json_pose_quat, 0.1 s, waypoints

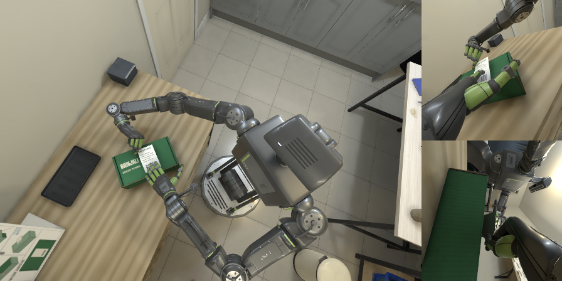R 479 -366 969, 49 77 -40, -72 62 32, 0, tips 32 58 114, 19 38 119, 6 46 62, -10 43 56, -22 42 50. L 409 -187 932, -8 -20 -98, -18 97 -18, 76, tips 111 -57 59, 27 -144 96, 4 -153 102, -18 -145 97, -40 -123 85. Base. Camera 362 -26 1885, -23 -23 -94, -86 51 9
{"right": {"position": [0.479, -0.366, 0.969], "rotation": [0.423, -0.268, 0.794, 0.345], "gripper": 0.000, "thumb": [0.032, 0.058, 0.114], "index": [0.019, 0.038, 0.119], "middle": [0.006, 0.046, 0.062], "ring": [-0.010, 0.043, 0.056], "little": [-0.022, 0.042, 0.050]}, "left": {"position": [0.409, -0.187, 0.932], "rotation": [0.047, 0.087, -0.991, 0.095], "gripper": 0.076, "thumb": [0.111, -0.057, 0.059], "index": [0.027, -0.144, 0.096], "middle": [0.004, -0.153, 0.102], "ring": [-0.018, -0.145, 0.097], "little": [-0.040, -0.123, 0.085]}, "base": [0.000, 0.000, 0.000]}

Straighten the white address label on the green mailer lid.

{"right": {"position": [0.479, -0.365, 0.969], "rotation": [0.422, -0.272, 0.792, 0.346], "gripper": 0.001, "thumb": [0.020, 0.064, 0.112], "index": [0.022, 0.024, 0.110]}, "left": {"position": [0.409, -0.192, 0.918], "rotation": [0.046, 0.088, -0.990, 0.096], "gripper": 0.075, "thumb": [0.109, -0.059, 0.059], "index": [0.027, -0.143, 0.097], "middle": [0.005, -0.153, 0.102]}, "base": [0.000, 0.000, -0.001]}
